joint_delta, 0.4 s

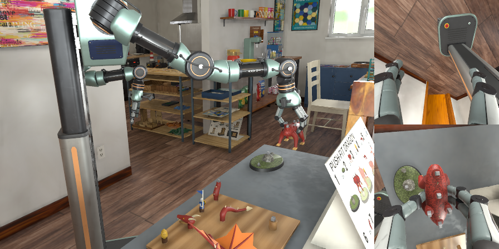R joints 53 3 39 1 -79 52, 708 -279 964, 20 -3 -98, 56 -82 14, 37, tips 0 -28 145, 12 26 147, -12 27 147. L joints -44 10 141 10 -109 90, 135 251 918, -23 -1 -97, -15 -99 5, 126, tips 0 75 145, 12 -74 147, -12 -74 147. Torso joints 839. Base. Camera 82 -1261 1323, 21 93 -29, 97 -22 -3

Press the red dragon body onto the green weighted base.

R385445642448475538485t500527489i500480493m500479493 L499501500501501500500 B500500500
